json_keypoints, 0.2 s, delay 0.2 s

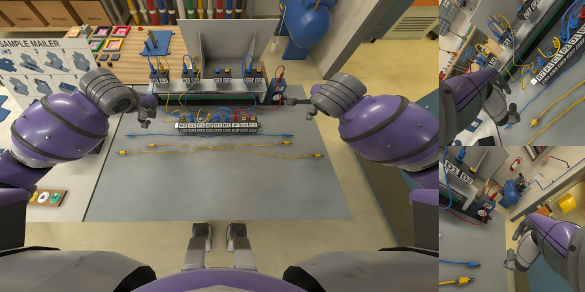R 462 -317 160, 5 -26 -96, 92 -36 15, 13, tips 18 27 106, 18 67 108, 6 43 74, -10 40 66. L 438 246 137, -8 23 -97, -99 12 12, 14, tips 17 -26 106, 17 -67 108, 6 -43 74, -10 -40 66. Base. Head 0 63. Camera 119 0 559, 45 0 -89, 0 -100 0
{"right": {"points": [454.9, -285.4, 275.9, 446.3, -310.8, 157.7, 476.7, -322.6, 162.7], "thumb": [17.8, 27.0, 106.2], "index": [17.6, 66.7, 107.9], "middle": [6.4, 43.3, 73.9], "ring": [-9.8, 40.5, 65.9]}, "left": {"points": [447.8, 217.5, 253.0, 421.2, 247.8, 138.7, 454.4, 243.6, 134.9], "thumb": [17.2, -26.5, 106.0], "index": [17.4, -67.1, 107.6], "middle": [6.5, -43.2, 74.4], "ring": [-10.2, -40.2, 65.6]}, "base": [0.0, 0.0, 0.000], "head": [0.001, 1.100]}

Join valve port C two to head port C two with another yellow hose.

{"right": {"points": [409.8, -312.4, 198.8, 385.0, -379.1, 100.8, 417.7, -384.7, 101.9], "thumb": [17.3, 26.1, 106.6], "index": [17.6, 67.0, 107.0], "middle": [6.4, 43.0, 73.6], "ring": [-9.8, 40.5, 66.1]}, "left": {"points": [434.6, 210.7, 194.8, 410.1, 280.5, 98.8, 443.9, 280.8, 96.3], "thumb": [16.9, -26.0, 106.7], "index": [17.0, -67.0, 107.7], "middle": [6.5, -43.3, 74.6], "ring": [-10.2, -40.2, 65.7]}, "head": [0.003, 1.097]}
